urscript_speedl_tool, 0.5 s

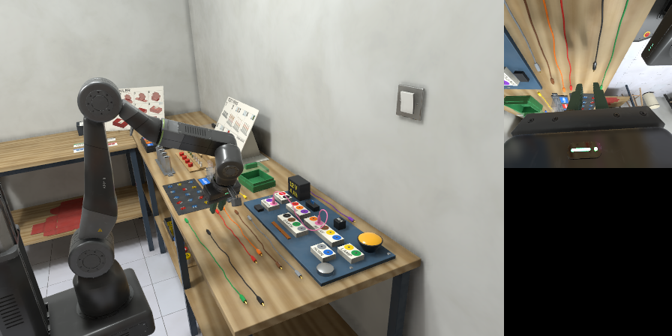R -151 573 1064, -28 87 41, -82 0 -57, 20. Base. Camera 1483, -2 38 92, 100 6 0

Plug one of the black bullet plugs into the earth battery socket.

speedl(in_tool([0.054, 0.047, 0.079, 0.10, -0.68, 0.13]), a=5)
rq_move(210)
set_base([0.000, 0.000, 0.000])
